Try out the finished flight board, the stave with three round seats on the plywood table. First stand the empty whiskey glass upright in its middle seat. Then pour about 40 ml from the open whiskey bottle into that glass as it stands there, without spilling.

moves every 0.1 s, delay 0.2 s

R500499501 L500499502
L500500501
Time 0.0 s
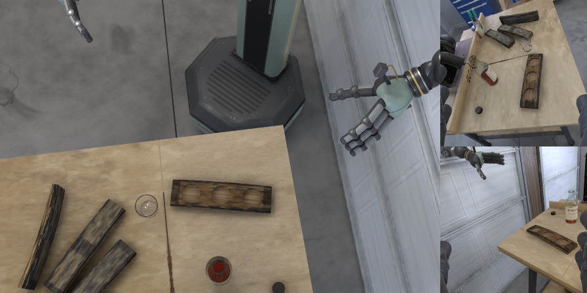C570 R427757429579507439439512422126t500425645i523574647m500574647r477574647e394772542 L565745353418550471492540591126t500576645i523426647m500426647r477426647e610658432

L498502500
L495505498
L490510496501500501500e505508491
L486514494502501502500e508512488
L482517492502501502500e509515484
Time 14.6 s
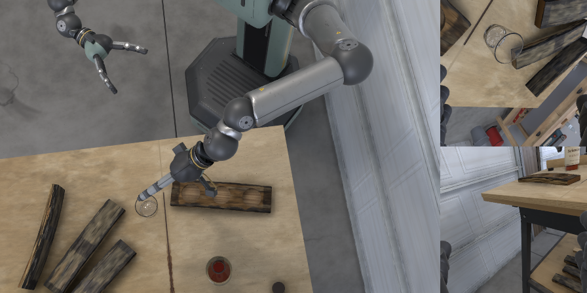C570 R427832429579507439439512422126t500425645i523574647m500574647r477574647e394847543 L462801331438576481440438449126t500576645i523426647m500426647r477426647e572748388

L497505499478522494500e497506496
L497505499479522494500e497506496
L497505499480521494500e497505496
L497504499481520494500e497505496
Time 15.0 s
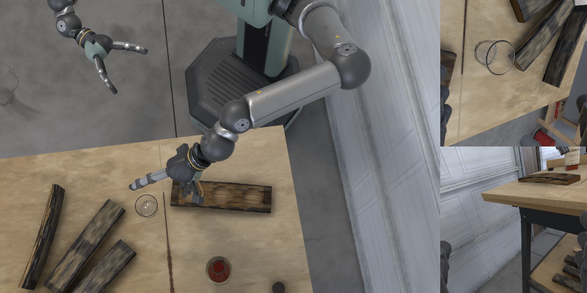C570 R427832429579507439439512422126t500425645i523574647m500574647r477574647e394847543 L461803330438575478424435493126t500576645i523426647m500426647r477426647e571750387

L498504499481519494500e497505496
L498504499482519494500e497505497
L498503499483518495500e497505497
L498503499484516495500e497505497
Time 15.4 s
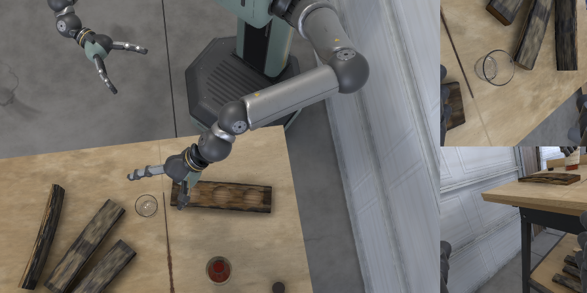C570 R427832429579507439439512422126t500425645i523574647m500574647r477574647e394847543 L459806329438574475422447534126t500576645i523426647m500426647r477426647e571752385

L499503499485515495500e497504497
L499503499486514495500e497504497
L499502499486514495500
L500502499487513495500e497504497
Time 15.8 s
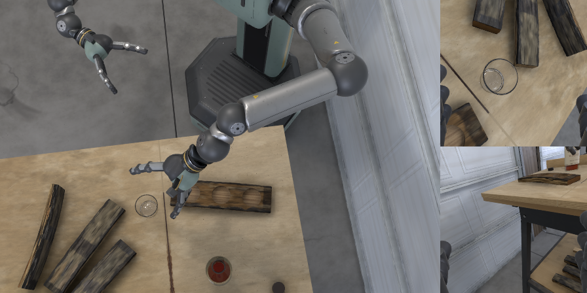C570 R427832429579507439439512422126t500425645i523574647m500574647r477574647e394847543 L458807328438574473431464563126t500576645i523426647m500426647r477426647e570754384

L500501500488511496500
L500502499490510496500e497504497
L499502500491509496500
L499502500492508497500e497504497
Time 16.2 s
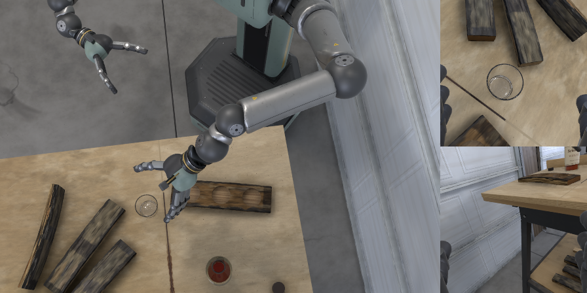C570 R427832429579507439439512422126t500425645i523574647m500574647r477574647e394847543 L458808327438573471443484581126t500576645i523426647m500426647r477426647e570755384

L500500500493507497500
L501500500494506498500
L500500501495505499500e498503498
L501500501496504499500
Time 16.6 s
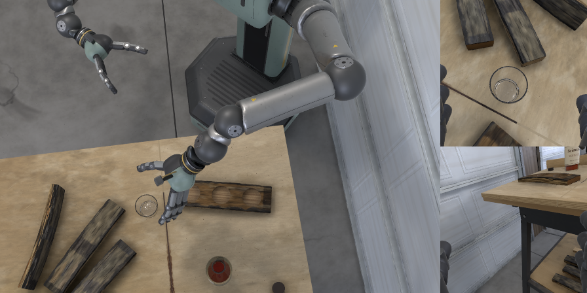C570 R427832429579507439439512422126t500425645i523574647m500574647r477574647e394847543 L457809327438573470452495588126t500576645i523426647m500426647r477426647e570755383

L501500500497502499500
L500499500498501499500
L500499501
hold
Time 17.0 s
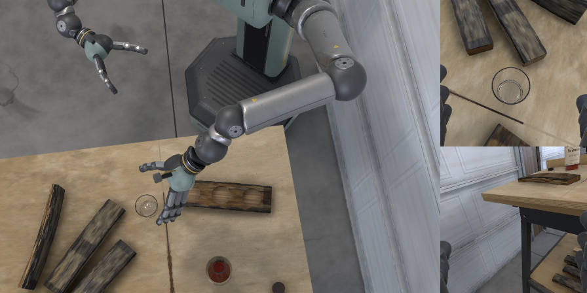C570 R427832429579507439439512422126t500425645i523574647m500574647r477574647e394847543 L457810327438572469456500590126t500576645i523426647m500426647r477426647e570756383

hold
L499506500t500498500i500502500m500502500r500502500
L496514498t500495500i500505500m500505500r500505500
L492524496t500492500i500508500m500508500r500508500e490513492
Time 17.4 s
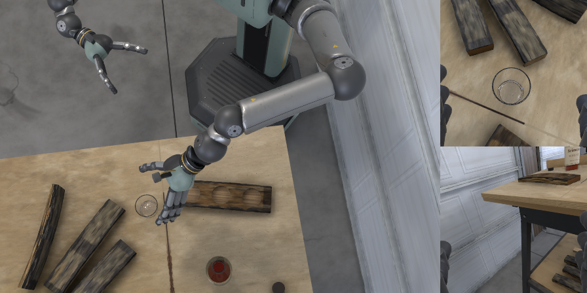C570 R427832429579507439439512422126t500425645i523574647m500574647r477574647e394847543 L457811327438572469456500590126t500575645i523426647m500426647r477426647e570756383

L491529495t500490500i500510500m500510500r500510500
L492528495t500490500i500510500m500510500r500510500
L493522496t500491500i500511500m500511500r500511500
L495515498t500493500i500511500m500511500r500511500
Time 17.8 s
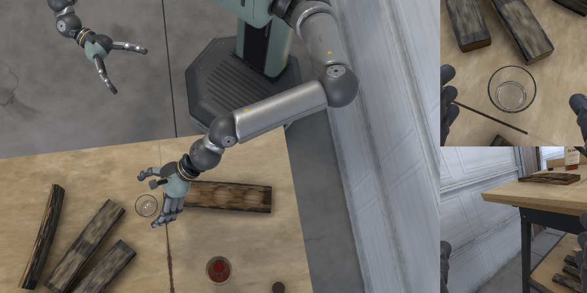C570 R426832429579507439439512422126t500425645i523574647m500574647r477574647e394847543 L453822324438573470456500590110t500565645i523438647m500438647r477438647e566761380

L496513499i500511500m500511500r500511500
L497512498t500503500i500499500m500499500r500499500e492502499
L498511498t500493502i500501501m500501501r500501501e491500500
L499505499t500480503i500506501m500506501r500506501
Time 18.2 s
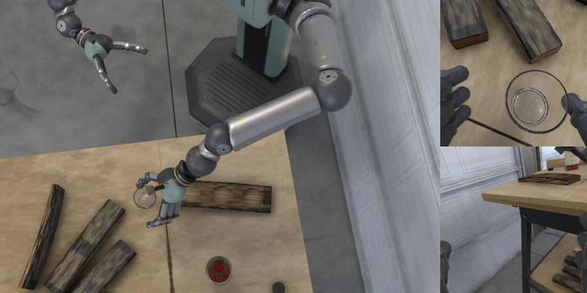C570 R427832429579507439439512422126t500425645i523574647m500574647r477574647e394847543 L451829323438572470456500590095t500561645i523448647m500448647r477448647e563763379

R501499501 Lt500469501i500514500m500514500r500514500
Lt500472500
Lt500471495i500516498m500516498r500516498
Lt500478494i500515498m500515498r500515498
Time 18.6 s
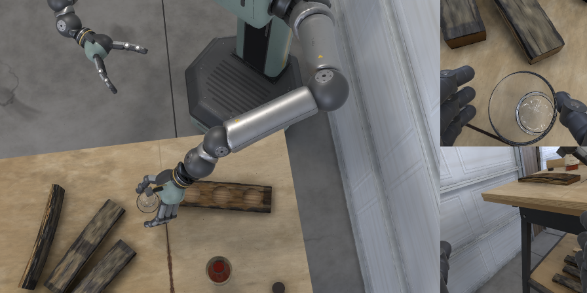C570 R426832429579507439439512422126t500425645i523574647m500574647r477574647e394847543 L450830323438572470456500590064t500539647i523458647m500458647r477458647e562762379

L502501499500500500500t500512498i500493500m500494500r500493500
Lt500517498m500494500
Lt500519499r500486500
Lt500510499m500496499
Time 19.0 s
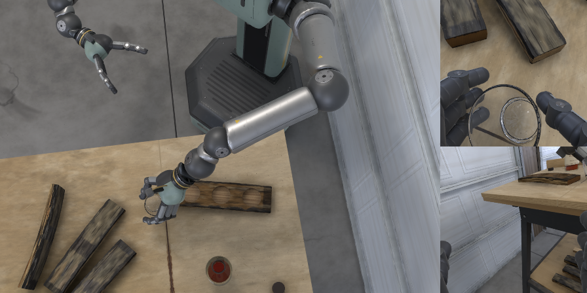C570 R427832429579507439439512422126t500425645i523574647m500574647r477574647e394847543 L450830323438572470456500590072t500544645i523457647m500455647r477457647e562763379

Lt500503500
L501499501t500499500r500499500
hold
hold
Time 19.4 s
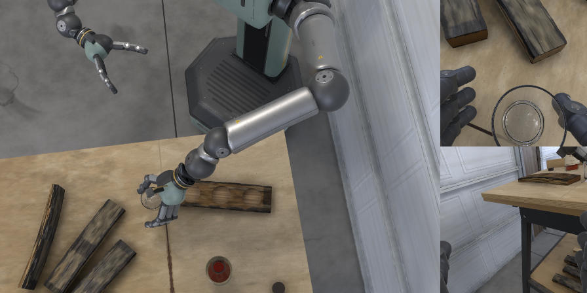C570 R427832429579507439439512422126t500425645i523574647m500574647r477574647e394847543 L450830323438572470456500590079t500550645i523454647m500453646r477453646e562763379

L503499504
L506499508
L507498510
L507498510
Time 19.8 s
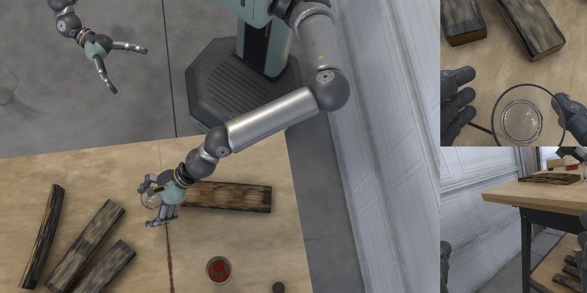C570 R426832429579507439439512422126t500425645i523574647m500574647r477574647e394847543 L451830324438572470456500590078t500549645i523454647m500453646r477453646e563762379

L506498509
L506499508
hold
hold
